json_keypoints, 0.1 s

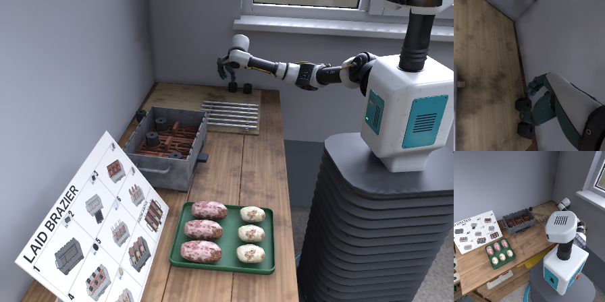R 418 -718 896, -24 -17 -96, 57 -82 1, 46, tips 15 16 125, 23 77 126, 6 77 126, -10 40 66, -21 39 60. Base. Camera 633 838 1561, -12 -82 -57, -99 12 3
{"arm": {"points": [446.6, -697.3, 1010.6, 399.4, -691.3, 895.7, 437.1, -745.0, 896.1], "thumb": [15.1, 16.5, 124.7], "index": [23.4, 77.2, 125.6], "middle": [6.5, 77.0, 125.5], "ring": [-9.6, 40.4, 66.4], "little": [-21.4, 38.7, 59.9]}, "base": [0.0, 0.0, 0.000]}

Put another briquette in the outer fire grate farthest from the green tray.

{"arm": {"points": [426.5, -732.5, 994.8, 377.3, -726.9, 880.7, 415.0, -780.8, 880.7], "thumb": [14.4, 16.0, 124.7], "index": [23.4, 77.1, 125.6], "middle": [6.4, 77.7, 125.5], "little": [-21.2, 38.7, 59.9]}, "base": [0.0, -0.1, 0.000]}
